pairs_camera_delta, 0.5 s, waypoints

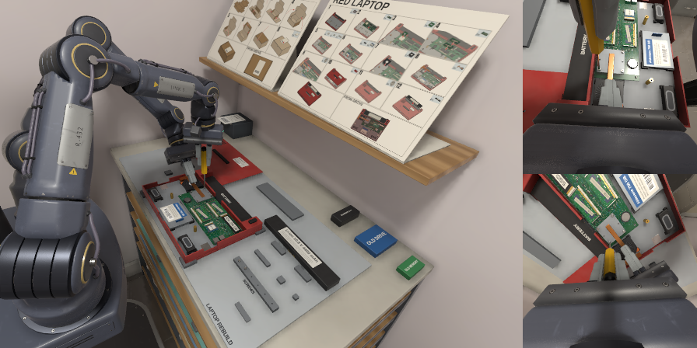R -179 -40 897, -10 82 56, -100 -7 -7, 16. L -231 19 962, 35 94 -7, -81 26 -53, 0. Base. Camera 620, 10 -83 -55

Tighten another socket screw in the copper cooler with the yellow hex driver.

R: position x=-1 y=-1 z=-1 rotation rx=-2.4 ry=+19.9 rz=+13.2 grip=-16 | L: position x=+0 y=+3 z=+1 rotation rx=+0.2 ry=-0.1 rz=+0.2 | base forward=+0 left=+0 turn_left=-0.1
